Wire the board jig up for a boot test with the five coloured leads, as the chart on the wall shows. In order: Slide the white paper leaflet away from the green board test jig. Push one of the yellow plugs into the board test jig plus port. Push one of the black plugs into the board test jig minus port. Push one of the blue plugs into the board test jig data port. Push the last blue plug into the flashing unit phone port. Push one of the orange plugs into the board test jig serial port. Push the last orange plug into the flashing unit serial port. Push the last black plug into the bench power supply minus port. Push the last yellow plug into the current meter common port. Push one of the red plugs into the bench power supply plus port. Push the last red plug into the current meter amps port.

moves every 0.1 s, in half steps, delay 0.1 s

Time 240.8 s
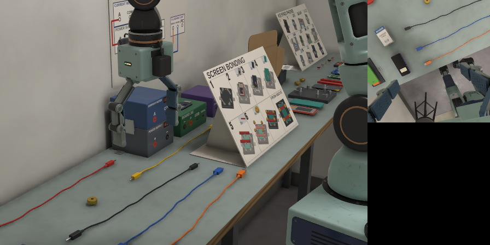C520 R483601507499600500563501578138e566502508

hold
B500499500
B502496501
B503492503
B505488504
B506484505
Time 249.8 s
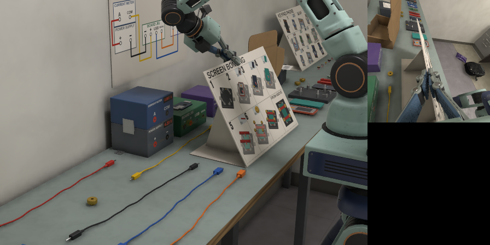C520 R539603674566561543574450456002e562517612

R528502493
R531502494500498500500
R531502494
R528502493500498497500
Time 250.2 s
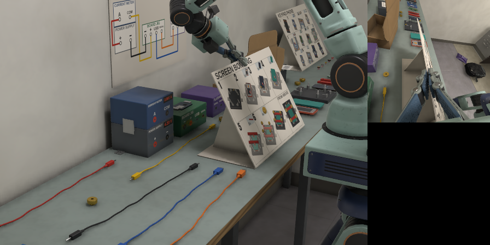C520 R545603672565562544576451457002e567513609

R522502495
R513502497
R506502501500500500500
hold
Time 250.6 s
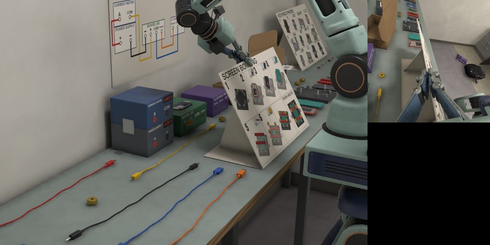C520 R548603671565561545576450458002e568512608

hold
R500500500
hold
hold
hold
R500500500500500500527
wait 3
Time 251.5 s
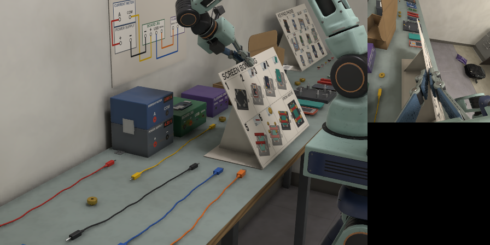C520 R548603671565561545576450458018e568512608

hold
hold
R497498500
R489490493
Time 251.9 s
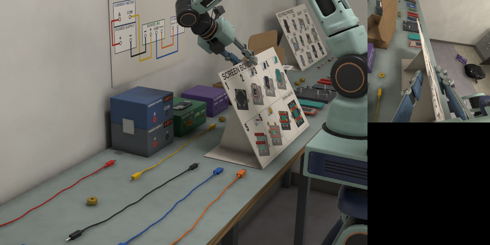C520 R547603671565561545576450458033e568512608

R479476489
R461456490498502504500
R457448493496504508500
R465456504496504508500
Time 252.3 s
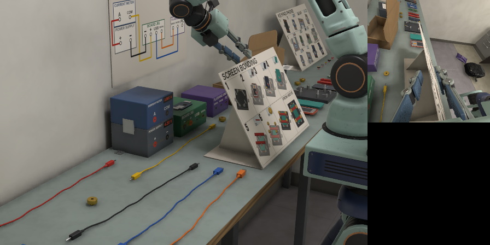C520 R540595669564564543577452457033e568512607

R478466515498504507500
R485476520498504507500
R483476524497504510500
R473474537494504515500
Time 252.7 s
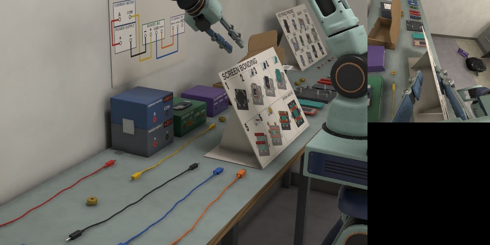C520 R536588673561569539578456456033e568512608

R469476545492506516500
R474486538494506512500
R479498529497502510497
R480514526497502512500
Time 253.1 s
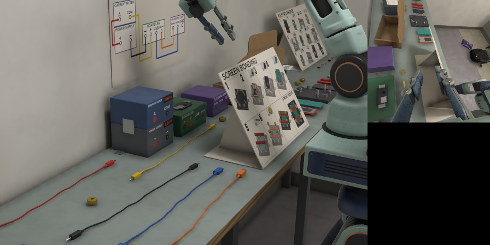C520 R530585682555576534581462455031e566515613

R481534530495504517500
R479564535490506523500
R481586530488508527500
R484598525488506530500e519514541
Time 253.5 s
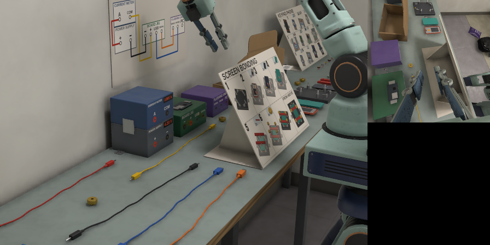C520 R526598689544586526584472453030e565519620

R489602521488506530497
R492604519488504530500
R492604516488502530500
R492604516488502530500
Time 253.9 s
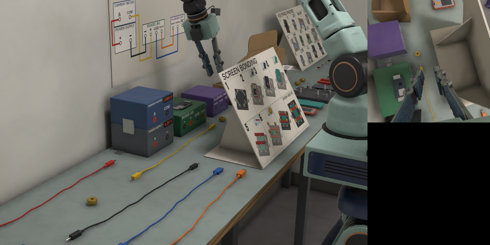C520 R523620693525596516587486452027e569523629

R492602516487502528500
R494598515489502524500
R496592511492500522500e520530545
R498586507494500515500e514530540
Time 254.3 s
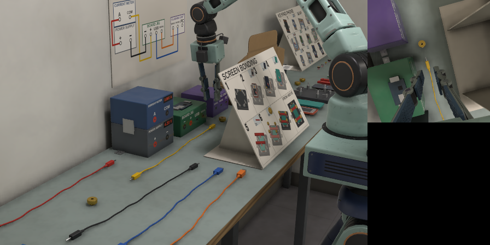C520 R522642696507599507587497451027e573529638

R500572503497500510500e502528529
R497552500e497520515
R500530500e496514508
Re498506504
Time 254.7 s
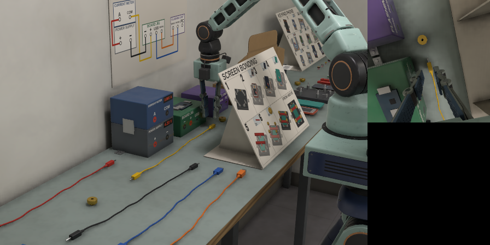C520 R522654697503600506587500451027e573534643

hold
hold
R500500500
R500502500
R502504499
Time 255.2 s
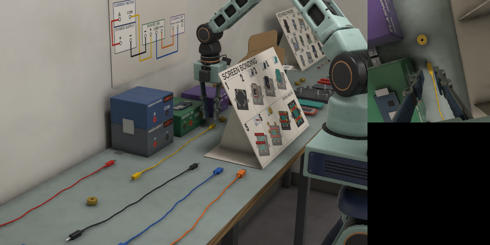C520 R522655697503600506587500451027e573534643

R502506499
R502508499
R503510498
R503510498
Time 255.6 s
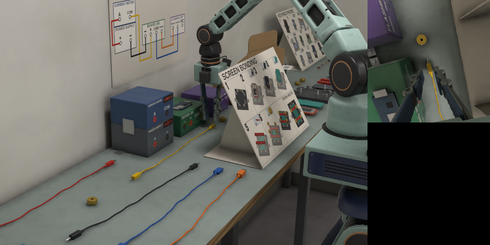C520 R522656696503600506587500452027e573535643

R502510499
R500510500
R500510500
R500510500
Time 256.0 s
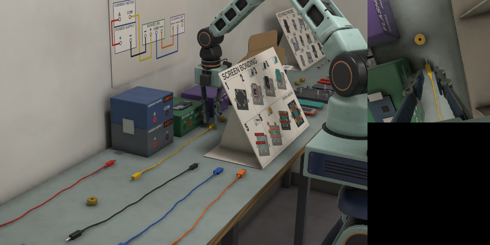C520 R523658696503600506587500452027e572536644

R500510500
R500510500
R500510500
R499510498
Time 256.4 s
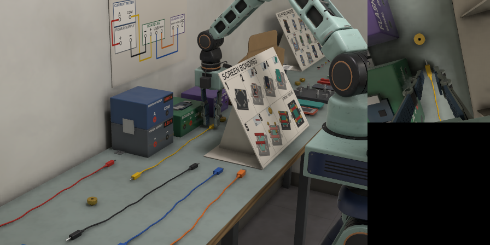C520 R523661696503600506587500451027e572537644

R499510498
R500510500
R500510500
R500510500
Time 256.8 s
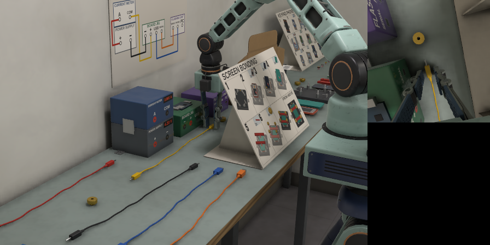C520 R523663696503600506587500452027e571538645

R500500500
hold
hold
hold
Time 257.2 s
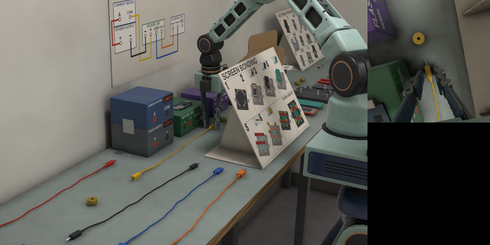C520 R523663696503600506587500452027e571538645

hold
hold
R500500500500500500490
R500500500500500500490
R500500500500500500475
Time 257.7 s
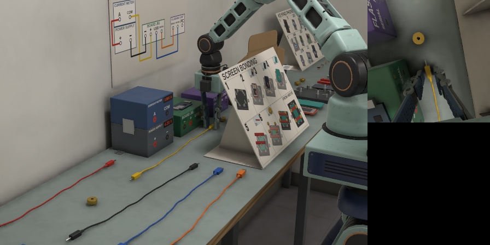C520 R523663696503600506587500452017e571538645

hold
hold
hold
R500496500
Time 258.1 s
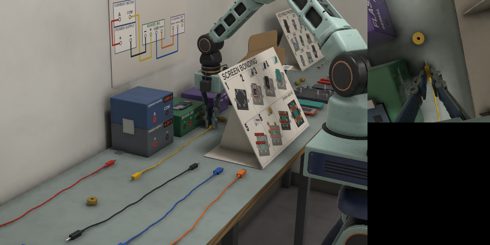C520 R523663696503600506587500452011e571538645

R500486500
R499472498500496500500
R498456497500482500500
R497450492499466498500
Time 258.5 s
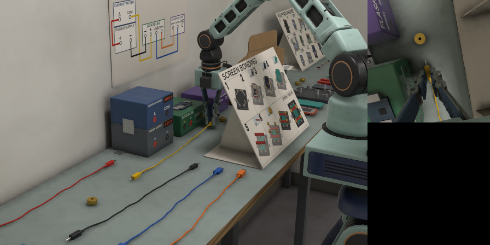C520 R522657696502600507590501457011e573535643

R497462490499454498500
R496478488500448500500
R496486488500446500500
R494488487499448498500
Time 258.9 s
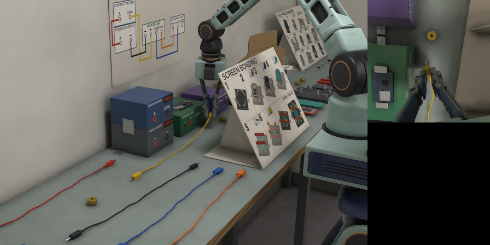C520 R522651693500600507600500494011e577531642

R492490486500450500500e521496507
R493492488500452500500
R497494490500464500500
R497496492498474501500
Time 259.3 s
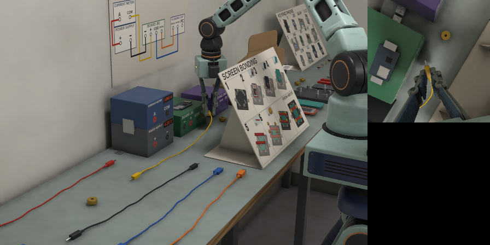C520 R520649690498600507596500527011e581530643

R496498495498482501500
R498498494500482500500
R495496491500470500500
R493494488500460500500
